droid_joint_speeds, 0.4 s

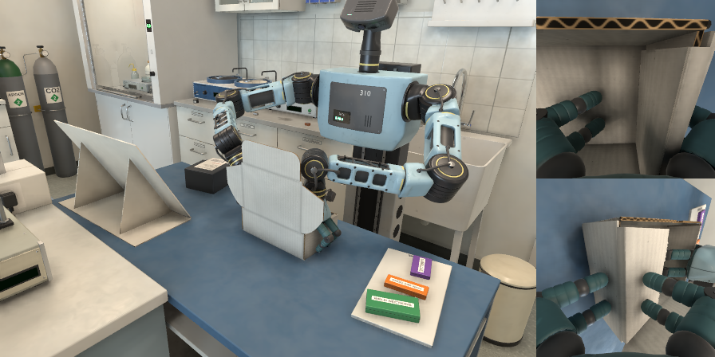R joints 73 48 -87 99 109 -52 -51, 477 -60 938, 0 66 -75, 1 75 66, 34, tips 19 -25 110, 19 25 109, -19 26 110, -19 -25 109. L joints 56 28 -65 92 60 -100 -35, 480 113 884, 0 4 -100, 2 100 4, 50, tips 19 33 116, 19 -33 116, -19 -33 116, -19 33 116. Torso joints 718. Base. Camera 1176 582 1407, -69 -62 -38, -67 74 1

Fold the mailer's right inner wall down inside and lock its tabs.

[0.20, -0.19, -0.19, -0.01, -0.38, -0.19, 0.42, 0.69, 0.000, 0.000, 0.000, 0.000, 0.000, 0.000, 0.000, 0.000, -0.003, 0.000, 0.000, 0.000, 0.00, 0.00, 0.00, 0.00, 0.00, 0.00, 0.00, 0.53, 0.000, 0.000, 0.000, 0.000, 0.003, 0.000, 0.000, 0.000, 0.000, 0.000, 0.000, 0.000, 0.000, 0.000, 0.000, 0.000]
